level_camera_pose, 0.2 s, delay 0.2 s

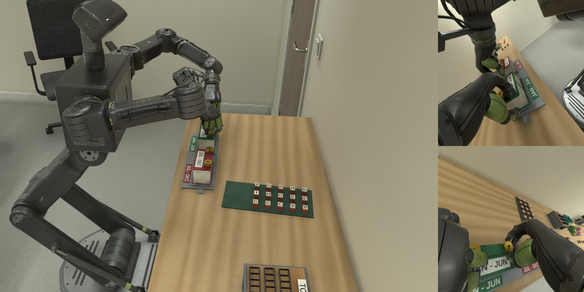R -2 791 1294, 5 100 -4, 80 -7 -60, 14, tips 9 32 123, 25 62 124, 6 60 123, -10 42 56, -22 42 51. L -24 804 1411, -1 96 -28, 4 28 96, 33, tips 16 -23 124, 24 -70 125, 6 -71 125, -10 -40 66, -22 -39 60. Base. Camera 880, 2 55 84, 100 -3 0
R500698573505600496580493440014t500500500i500500500m500500500r500500500l500500500 L494701603499596472504528596033t500500500i500500500m500500500r500500500l500500500 B500500500

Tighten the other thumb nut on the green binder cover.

R501697573507600500599493487031t504490500i500509501m500511501r500500503l501498502 L494703603498597474504526596035t501500500i500499501m501498503r500500499
